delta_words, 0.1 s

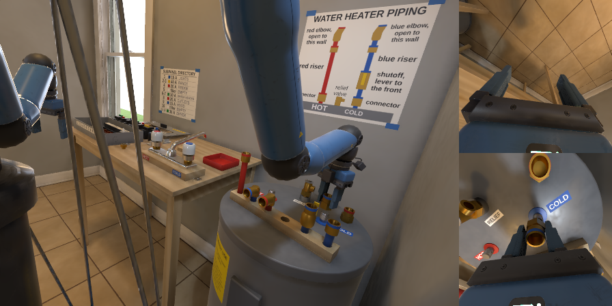R 375 310 628, 0 100 1, 44 1 -90, 39. L -621 227 742, -5 99 11, -100 -6 6, 94. Camera 387, 4 28 96, 99 -13 0

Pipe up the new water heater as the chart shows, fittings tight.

R right 2 down 6 near 5 tipaway 0 close 12 L right 0 tipaway 0
